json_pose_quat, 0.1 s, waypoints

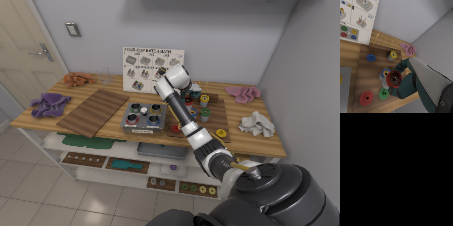R 478 -483 191, 0 0 -100, 20 -98 0, 46, tips 16 17 124, 24 78 125, 6 78 125, -10 41 57, -22 41 52. Base. Head -37 45. Camera 57 -54 695, 57 -43 -70, -60 -80 0
{"arm": {"position": [0.478, -0.483, 0.191], "rotation": [0.002, 0.995, 0.098, -0.001], "gripper": 0.046, "thumb": [0.016, 0.017, 0.124], "index": [0.024, 0.078, 0.125], "middle": [0.006, 0.078, 0.125], "ring": [-0.010, 0.041, 0.057], "little": [-0.022, 0.041, 0.052]}, "base": [0.000, 0.000, 0.000], "head": [-0.648, 0.779]}

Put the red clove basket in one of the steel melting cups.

{"arm": {"position": [0.534, -0.394, 0.198], "rotation": [0.001, 0.989, 0.146, -0.001], "gripper": 0.032, "thumb": [0.016, 0.033, 0.122], "index": [0.023, 0.070, 0.124], "middle": [0.006, 0.068, 0.123], "ring": [-0.010, 0.042, 0.057], "little": [-0.021, 0.041, 0.051]}, "head": [-0.640, 0.781]}
